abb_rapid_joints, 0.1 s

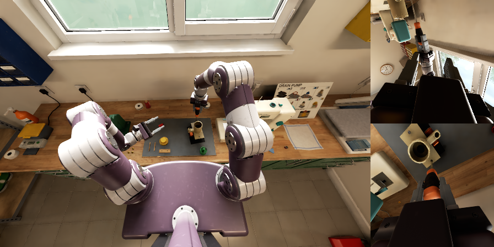R joints -13 33 19 86 0 42 -150, 494 -90 255, 1 0 -100, 30 95 1, 30. L joints 34 23 72 88 -87 -86 157, 393 146 263, 60 -80 -7, 76 54 35, 54. Torso joints 888. Base. Camera 10 0 889, 52 -1 -86, -2 -100 0
T_ROB_R: MoveAbsJ [-12.8,33.0,18.6,86.0,0.1,41.5,-150.0], vmax, fine, tool0;
T_ROB_R: g_MoveTo 30.5;
T_ROB_L: MoveAbsJ [34.0,22.7,71.6,88.3,-86.9,-86.2,156.8], vmax, fine, tool0;
T_ROB_L: g_MoveTo 54.2;
Set_torso [888.4];
Set_base [0.0,0.0,0.0];

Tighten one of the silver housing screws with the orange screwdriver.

T_ROB_R: MoveAbsJ [-12.4,33.0,18.8,86.2,0.6,41.1,-143.8], vmax, fine, tool0;
T_ROB_R: g_MoveTo 0.4;
T_ROB_L: MoveAbsJ [33.9,22.7,71.5,88.3,-86.8,-86.1,156.9], vmax, fine, tool0;
